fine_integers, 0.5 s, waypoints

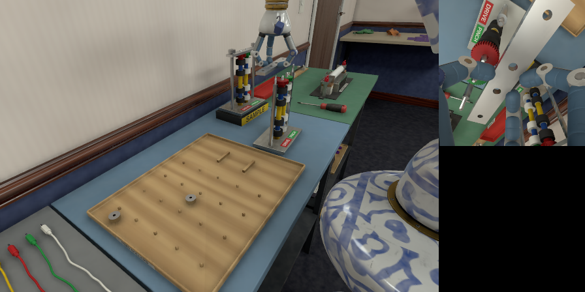R 496 -255 1030, 3 1 -100, 100 2 3, 27, tips 0 -28 132, 13 11 132, -16 11 131. Base. Camera 184 442 1220, 50 -69 -52, -82 -57 -4
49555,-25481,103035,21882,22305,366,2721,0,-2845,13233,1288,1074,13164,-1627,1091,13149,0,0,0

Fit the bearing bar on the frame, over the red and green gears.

47816,-27314,102969,21871,22293,553,1257,0,-1751,12651,1275,84,12847,-1728,389,13009,-11,-11,0
